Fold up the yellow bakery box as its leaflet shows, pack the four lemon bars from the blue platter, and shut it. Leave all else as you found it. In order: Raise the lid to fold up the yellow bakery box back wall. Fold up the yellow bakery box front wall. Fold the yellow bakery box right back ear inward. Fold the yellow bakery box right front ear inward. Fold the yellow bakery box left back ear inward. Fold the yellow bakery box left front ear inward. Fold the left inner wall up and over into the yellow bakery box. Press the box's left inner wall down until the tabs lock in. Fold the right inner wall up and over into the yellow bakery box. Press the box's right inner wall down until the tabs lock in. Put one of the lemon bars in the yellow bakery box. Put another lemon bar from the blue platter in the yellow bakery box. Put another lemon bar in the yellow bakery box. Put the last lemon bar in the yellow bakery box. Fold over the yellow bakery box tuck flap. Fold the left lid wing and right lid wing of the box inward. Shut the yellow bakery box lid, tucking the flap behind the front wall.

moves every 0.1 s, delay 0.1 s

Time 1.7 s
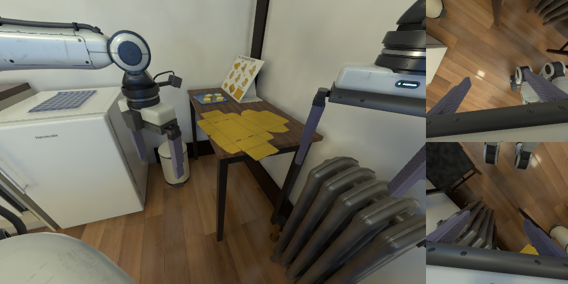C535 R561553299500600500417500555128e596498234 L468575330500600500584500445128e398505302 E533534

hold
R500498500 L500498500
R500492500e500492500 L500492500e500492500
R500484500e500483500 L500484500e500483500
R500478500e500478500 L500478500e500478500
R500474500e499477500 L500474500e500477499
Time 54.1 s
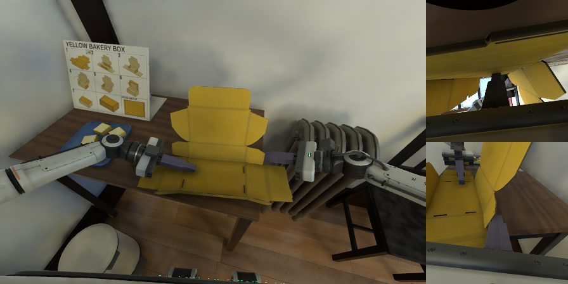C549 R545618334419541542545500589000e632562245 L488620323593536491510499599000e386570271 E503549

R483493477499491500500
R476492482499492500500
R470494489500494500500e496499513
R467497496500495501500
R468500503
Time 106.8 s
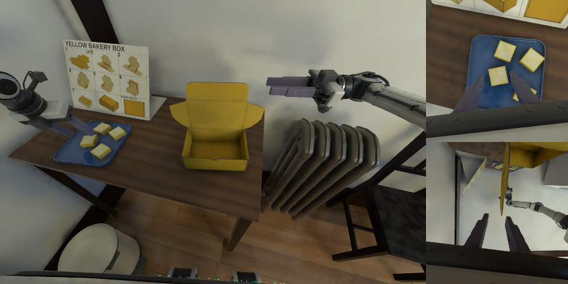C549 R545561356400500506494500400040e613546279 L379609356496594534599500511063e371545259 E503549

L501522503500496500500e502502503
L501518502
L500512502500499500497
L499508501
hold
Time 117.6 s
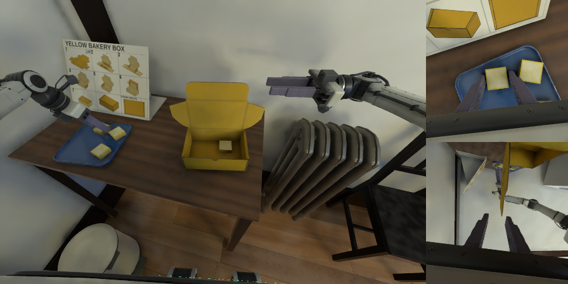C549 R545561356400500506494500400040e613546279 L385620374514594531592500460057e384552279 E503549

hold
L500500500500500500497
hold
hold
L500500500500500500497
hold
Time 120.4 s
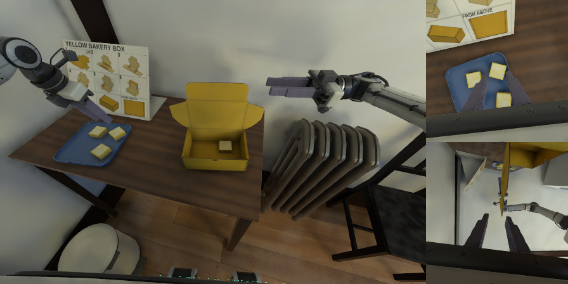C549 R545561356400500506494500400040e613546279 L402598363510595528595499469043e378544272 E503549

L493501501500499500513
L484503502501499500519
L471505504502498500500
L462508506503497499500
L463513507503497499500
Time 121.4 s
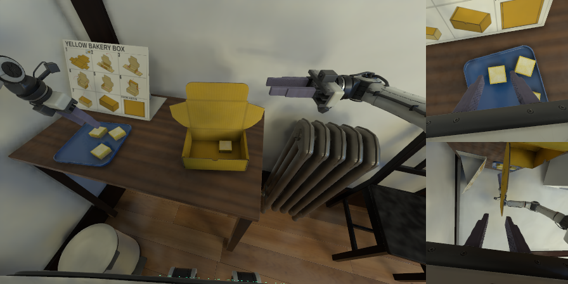C549 R545561356400500506494500400040e613546279 L382607367509594533597500474062e377547270 E503549

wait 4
L500499500
hold
hold
hold
L500504501
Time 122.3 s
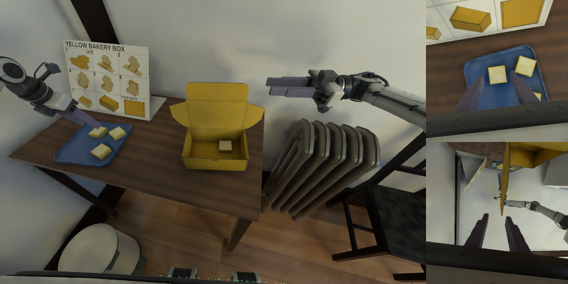C549 R545561356400500506494500400040e613546279 L382608368509594533597500474062e377547270 E503549

L501509502500500500497
L501517503
L500522503
L500522503
L501518503501499500497
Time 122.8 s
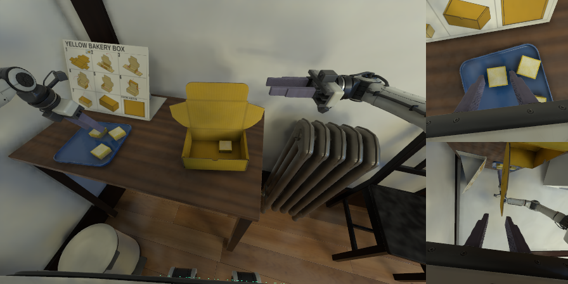C549 R545561356400500506494500400040e613546279 L383615369509594533597500474059e378550272 E503549

L501512503
L500507501
L500503500
L500501500
L500500500500500500497
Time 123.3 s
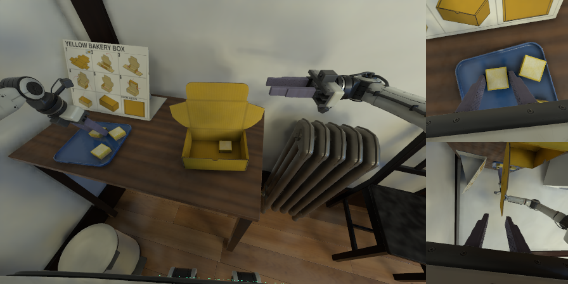C549 R545561356400500506494500400040e613546279 L383620370509594534597500475056e379552272 E503549

hold
L500500500500500500497
hold
L500500500500500500497
hold
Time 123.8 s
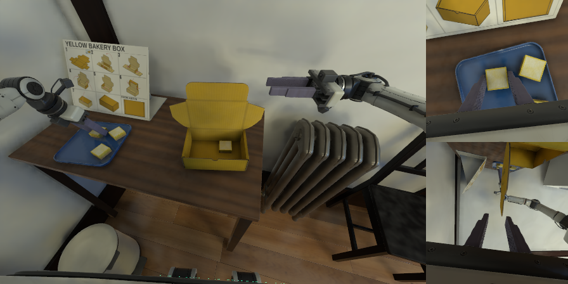C549 R545561356400500506494500400040e613546279 L383620370509594534597500475048e379552272 E503549

L500500500500500500497
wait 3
L500495499
L499487498
L499473497e495488496
L500463494e493484494
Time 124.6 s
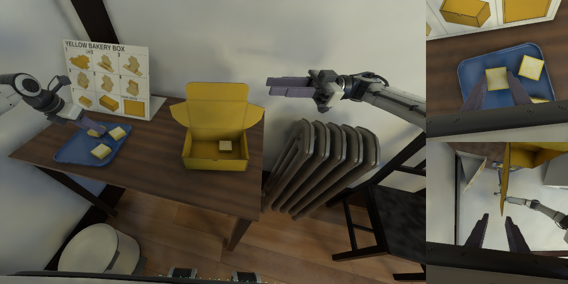C549 R545561356400500506494500400040e613546279 L383616369509594534597500475046e379551271 E503549

L508459490499500500500
L519463488498499500500
L535475485497497500500
L549487482496496500500
L556495480496495501500
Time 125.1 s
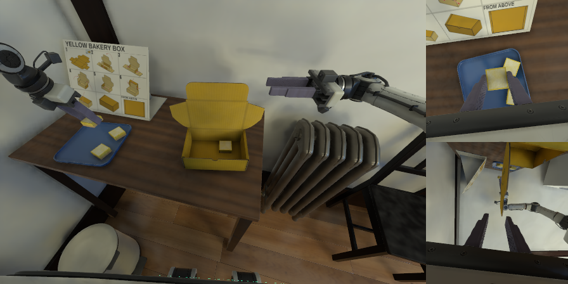C549 R545561356400500506494500400040e613546279 L394599362507595531598500478046e375544268 E503549

L559497480496495500500
L560498480495495500500e508499513
L560497480495495500500
L560497480495495500500
L560497480495496500500
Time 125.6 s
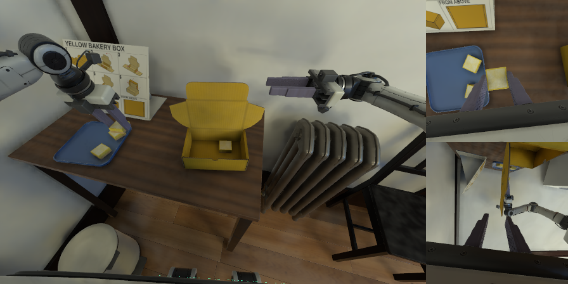C549 R545561356400500506494500400040e613546279 L426596351503597524599500487046e379544274 E503549

L560498481496496500500
L560498483497496499500
L561499488498496499500e533500530
L561501494500498500500e537499530
L562503500503499500500e541503528
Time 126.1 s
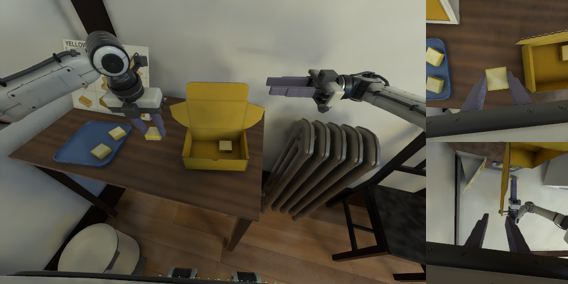C549 R545561356400500506494501400040e613546279 L459596342501598520600500495046e393546289 E503549

L562504503504500499500e543504525
L561503503504500499500e544502522
L556503504504500499500e543501518
L542502503504500499500
L526501502
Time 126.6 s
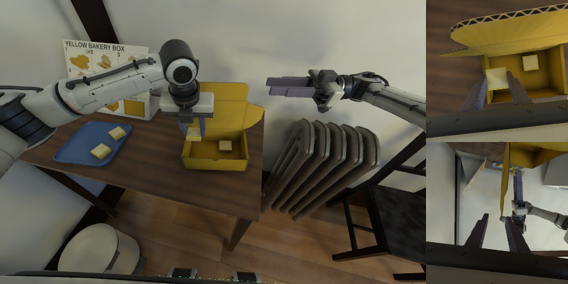C549 R545561356400500506494500400040e613546279 L492598343501596527600500496046e421547303 E503549

L512500501
hold
hold
hold
hold
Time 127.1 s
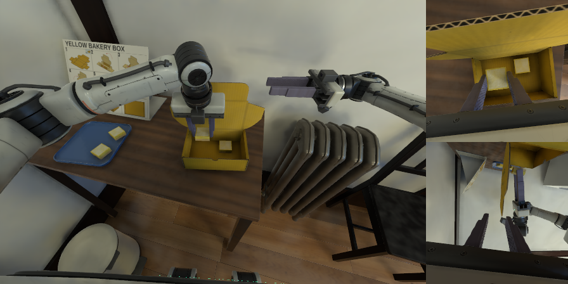C549 R545561356400500506494500400040e613546279 L495598344501596527600500495046e424547303 E503549

L500505501501501500500
L501512504502501500500
L503521507504500500500
L505529510505500500500
L504534509504501500500
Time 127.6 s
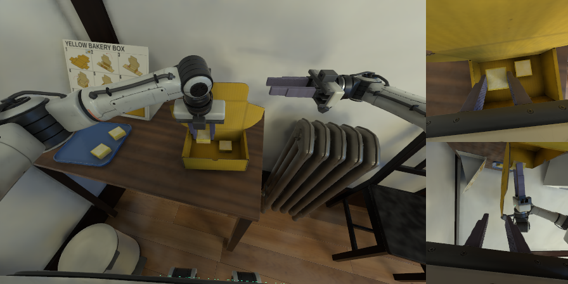C549 R545561356400500506494500400040e613546279 L496606346502595532600500495046e424551303 E503549

L503533508503501500500
L501528505
L501521502e500507498
L500513501
L500507501500500500511
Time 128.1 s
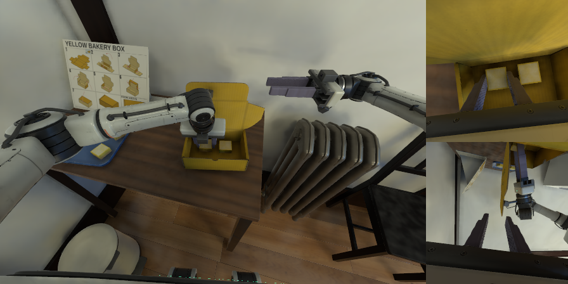C549 R545561356400500506494500400040e613546279 L497619349502594535600500494046e425557302 E503549

hold
hold
hold
hold
hold
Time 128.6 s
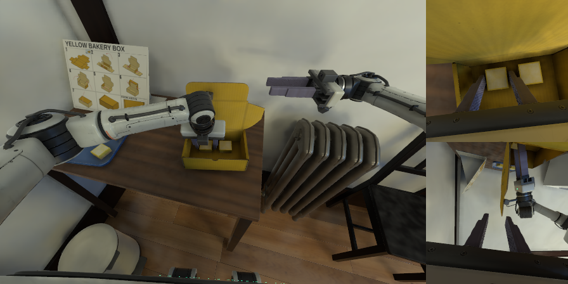C549 R545561356400500506494500400040e613546279 L497621349502594534600500494057e425558301 E503549

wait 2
L500494499
L500487498
L498474495498500500500
L495463491496499500500
L487459488494499500500
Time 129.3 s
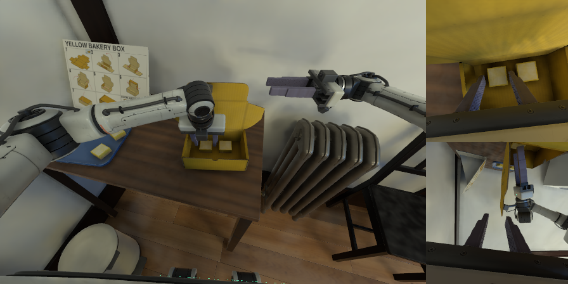C549 R545561356400500506494500400040e613546279 L496610347502595532600500494057e424553302 E503549

L476463487492500500506
L461475490493500500500e471484493
L449488494494500501500
L442497495495500501500
L439499496496500500500
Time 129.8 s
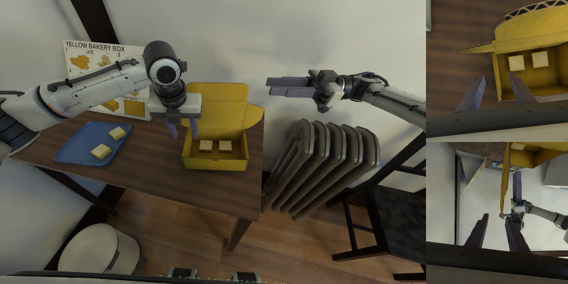C549 R545561356400500506494500400040e613546279 L477598342501598522600500494063e411547299 E503549

L438500496498502500500
L438499497499504500500
L439499498501507500500
L439499499503511500500e460492458
L439499499504513499500
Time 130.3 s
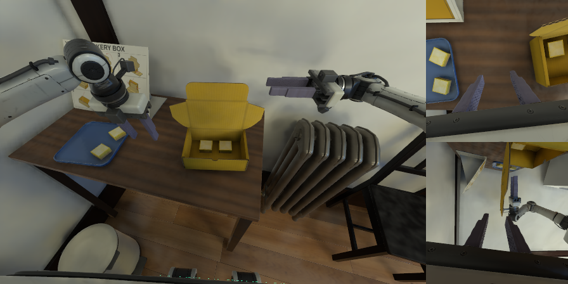C549 R545561356400500506494500400040e613546279 L444598341504598521599499486063e386547282 E503549

L439498499505514499500
L438498499505514499500
L439498499505514499500
L442501499505514499500
L448505500505513500500
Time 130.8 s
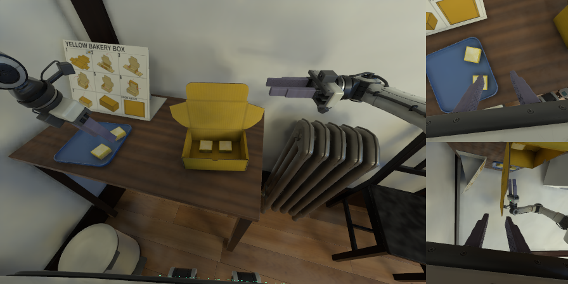C549 R545561356400500506494500400040e613546279 L407598341514595528591499458063e368542253 E503549

L463513502504509500500
L480521503502505500500
L493521503
L499516502
L501508501
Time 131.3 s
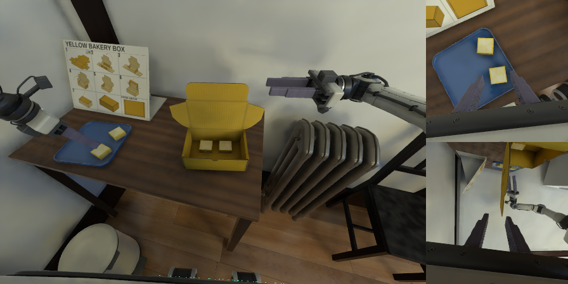C549 R545561356400500506494500400040e613546279 L396605342518594530587500450063e367541249 E503549

hold
hold
L500504500
L501509500500500500497
L502517501
L502521502
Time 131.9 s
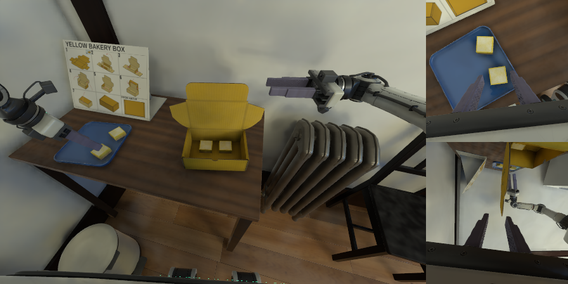C549 R545561356400500506494500400040e613546279 L397609342517594530587500450063e367543250 E503549

L501521502
L500518502
L501513501500500501497
L501507501
L501503501
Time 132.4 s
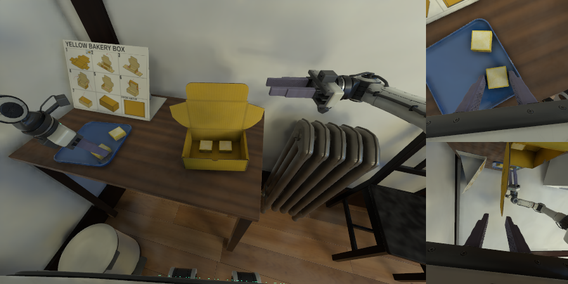C549 R545561356400500506494500400040e613546279 L398619343517594530587501450057e368545251 E503549

hold
hold
L500500500500499500497
hold
L499500500500500500497
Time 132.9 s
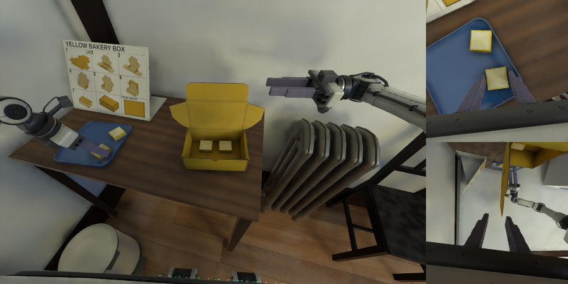C549 R545561356400500506494500400040e613546279 L398619344516594530587501451054e368545251 E503549

hold
L500499500500500500497
hold
L500500500500500500497
hold
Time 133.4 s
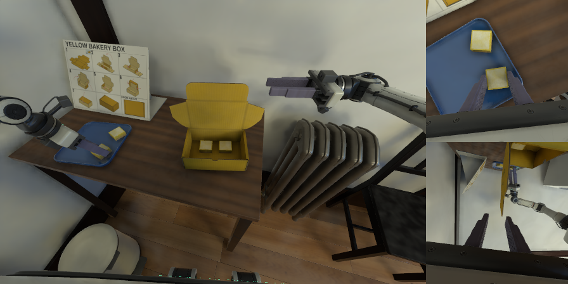C549 R545561356400500506494500400040e613546279 L398619344516594530587501451048e368545251 E503549

L500500500500500500497
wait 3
L500495499
L499488498
L498474497
L499463495
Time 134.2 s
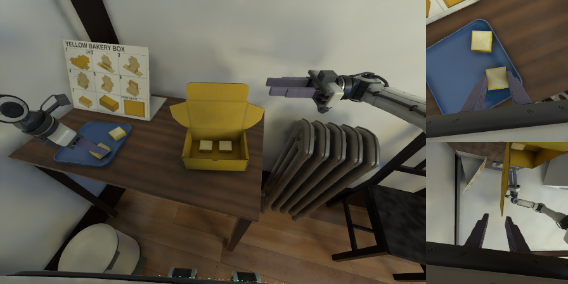C549 R545561356400500506494500400040e613546279 L397616343516594530587501451045e367543250 E503549

L507459495499498500500
L519462496498495500500
L537475498496492501500e505499519
L551488500495488501500e510504530
L560495501495486501500e516507540
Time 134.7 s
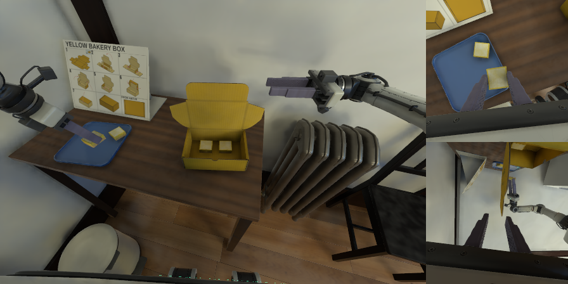C549 R545561356400500506494501400040e613546279 L408598341513595528591500459045e369542256 E503549

L562498501495486501500e522506546
L563498501494486501500
L563498501494486501500
L563498500496487501500
L563499499497488500500
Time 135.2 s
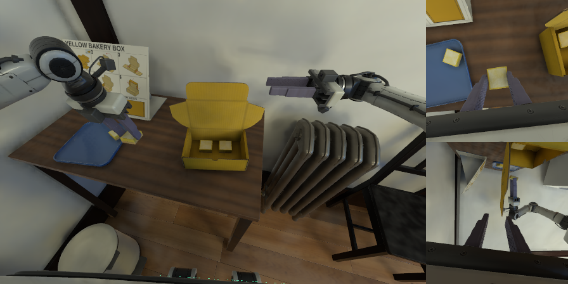C549 R545561356400500506494500400040e613546279 L439596341504598521598500482045e382545277 E503549

L563501498499492500500
L562502497501497500500
L562502495503499499500e543501527
L562502494503500499500e544498524
L563503494503500499500
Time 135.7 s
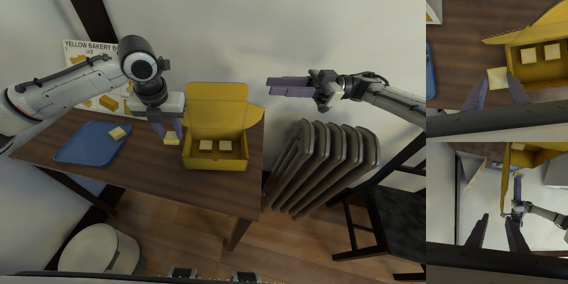C549 R545561356400500506494500400040e613546279 L473597339500598521600501494045e405547296 E503549

L562503495504500499500
L560502495504500499500
L556502495503500499500
L542502496502501499500
L526501498
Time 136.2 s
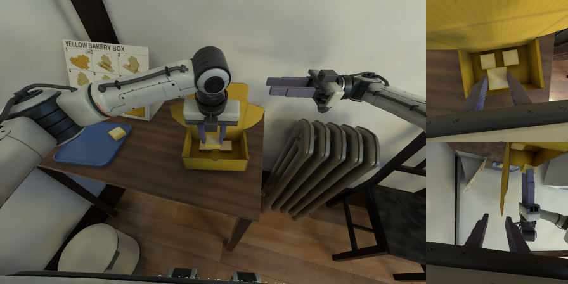C549 R545561356400500506494500400040e613546279 L506598336501597526600501495045e433547305 E503549

L512500499501500499500
hold
hold
hold
hold
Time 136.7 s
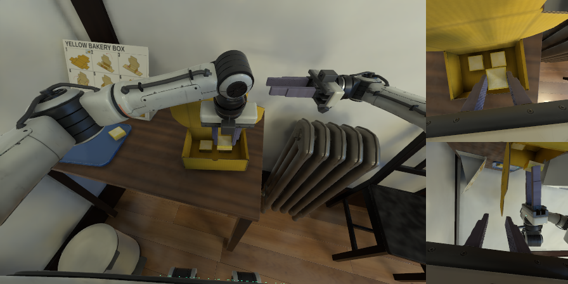C549 R545561356400500506494500400040e613546279 L513598335502596528600500494045e439547306 E503549

L501507499501500500500
L502516498502500500500
L503528498504500500500e500512498
L504537499505499500500e501515497
L503538500
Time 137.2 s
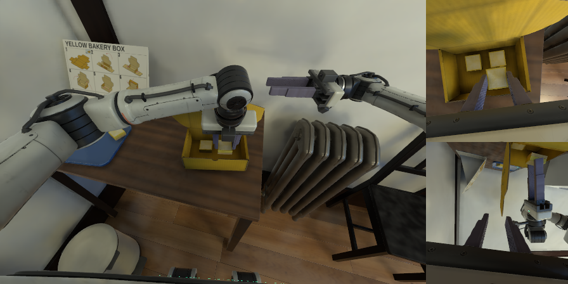C549 R545561356400500506494500400040e613546279 L514605334502595531600500495045e439550305 E503549

L502531501502500500500
L501520501
L501510500500500500512
L500503500
hold
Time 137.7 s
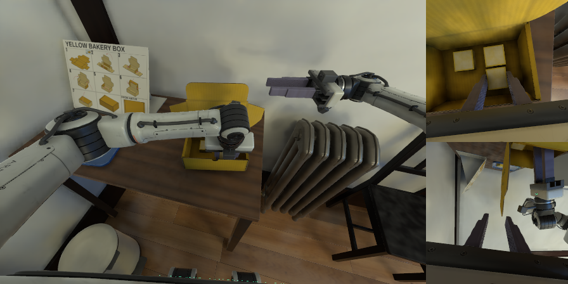C549 R545561356400500506494500400040e613546279 L515620335501594534600501495045e439557303 E503549

hold
hold
hold
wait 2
L500494499
L499486499
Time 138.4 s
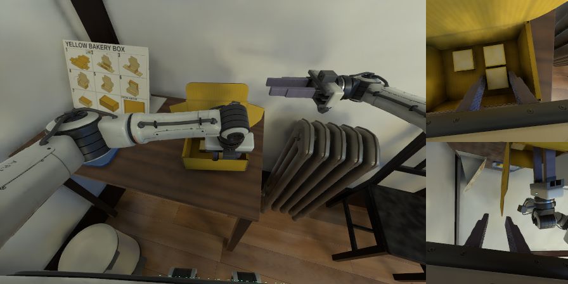C549 R545561356400500506494500400040e613546279 L515619334501594534600501495057e439557303 E503549

L498472500498500500500
L494461501495500500500
L483460504493500500500e488477504
L470466506492500500506
L456479506494500500500
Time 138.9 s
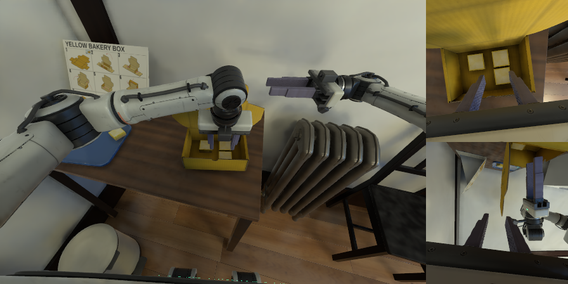C549 R545561356400500506494500400040e613546279 L507601336501597525600500495057e434548305 E503549

L445491505496500500500
L439499505497500501500
L438500505498500501500
L438499505498500501500e452498479
L438499505497500501500e454495476
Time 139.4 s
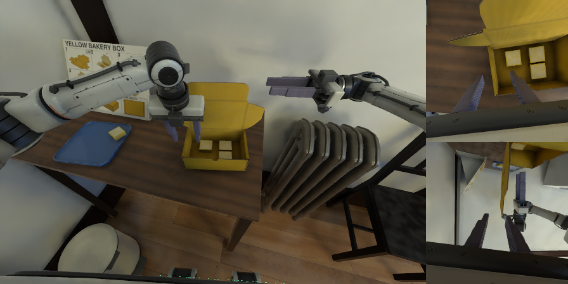C549 R545561356400500506494500400040e613546279 L475598339501598520600500495063e407547297 E503549

L439500507498502500500e458495474
L439500510499504500500
L440499515501510500500
L442498520503515499500
L443498523505519498500
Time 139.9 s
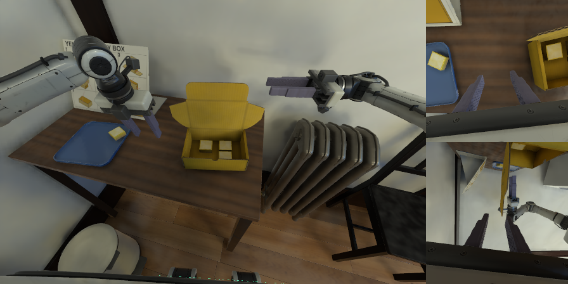C549 R545561356400500506494500400040e613546279 L446598345504598519599499484063e389546285 E503549

L443499524505521498500
L443498525506521499500
L443499526506521499500
L446501524505521499500e495496493
L452504522505519499500
